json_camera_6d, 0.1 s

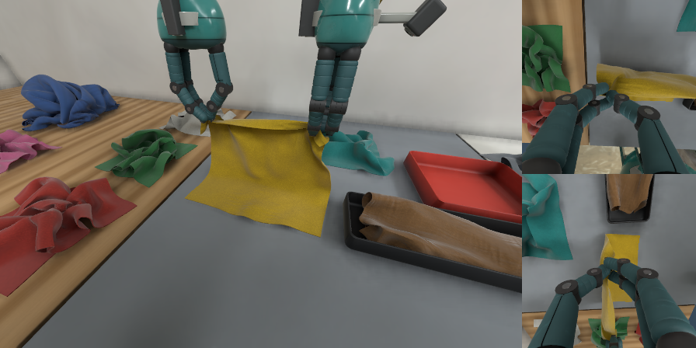R 88 -70 266, 0 80 61, -30 58 -76, 0, tips 0 -7 146, 12 1 145, -12 5 147. L -89 -104 308, 0 79 61, 96 17 -22, 0, tips 0 4 146, 12 -8 148, -12 -2 145. Base. Head 0 38. Camera 248, 0 -79 -62
{"right": {"position": [0.088, -0.070, 0.266], "rotation": [0.955, 0.176, -0.238, -0.296, 0.579, -0.760], "gripper": 0.000, "thumb": [0.000, -0.007, 0.146], "index": [0.012, 0.001, 0.145], "middle": [-0.012, 0.005, 0.147]}, "left": {"position": [-0.089, -0.104, 0.308], "rotation": [0.284, -0.587, 0.758, 0.959, 0.174, -0.224], "gripper": 0.000, "thumb": [0.000, 0.004, 0.146], "index": [0.012, -0.008, 0.148], "middle": [-0.012, -0.002, 0.145]}, "base": [0.000, 0.000, 0.000], "head": [0.001, 0.663]}

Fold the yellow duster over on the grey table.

{"right": {"position": [0.093, -0.069, 0.287], "rotation": [0.955, 0.177, -0.237, -0.296, 0.581, -0.758], "gripper": 0.001, "thumb": [0.000, 0.006, 0.140], "index": [0.012, -0.005, 0.142], "middle": [-0.012, -0.008, 0.142]}, "left": {"position": [-0.085, -0.102, 0.330], "rotation": [0.284, -0.589, 0.756, 0.959, 0.174, -0.225], "gripper": 0.000, "thumb": [0.000, -0.010, 0.139], "index": [0.012, 0.005, 0.142], "middle": [-0.012, 0.005, 0.142]}, "base": [0.000, 0.000, 0.000], "head": [0.001, 0.663]}
